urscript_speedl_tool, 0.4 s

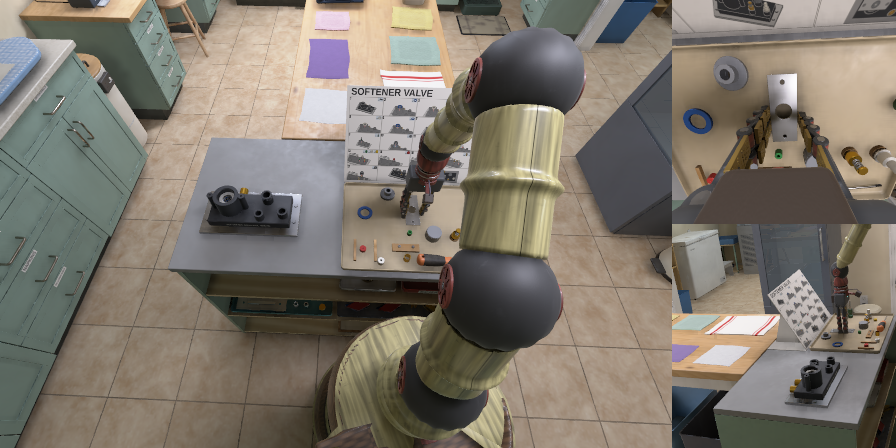R 240 832 553, 0 100 -1, 100 0 -4, 43. Camera 862, 0 86 52, 100 0 0

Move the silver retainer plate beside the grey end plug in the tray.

speedl(in_tool([-0.001, 0.001, 0.010, 0.00, 0.00, 0.00]), a=5)
rq_move(152)
